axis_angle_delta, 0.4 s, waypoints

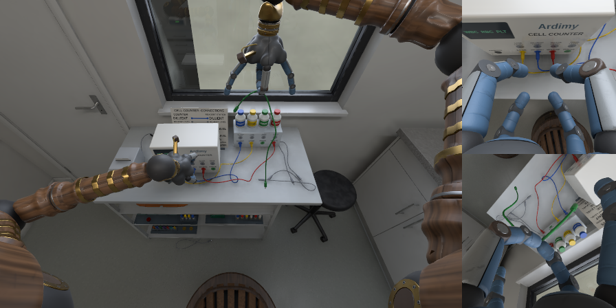R 704 -100 1382, -2 0 -100, 100 3 -2, 0, tips 0 -9 164, 115 0 177, 0 9 164, -115 0 177. L 595 209 1065, 58 0 -82, 58 -71 41, 57, tips 0 38 179, 38 0 179, 0 -38 179, -38 0 179. Base. Head 0 50. Camera 114 1 1744, 64 0 -77, 0 -100 0

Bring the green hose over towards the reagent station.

right position: 6.6 -0.3 -5.2; rotation: -0.06 -0.62 -0.78 1.8; thumb: 0.0 0.9 -0.7; index: 0.0 0.0 0.0; middle: 0.0 -1.3 -1.0; ring: 0.0 0.0 0.0
left position: 0.0 0.0 0.0; gripper: 5.6; thumb: 0.0 0.0 0.0; index: 0.0 0.0 0.0; middle: 0.0 0.0 0.0; ring: 0.0 0.0 0.0
base: 0.0 0.0 0.0
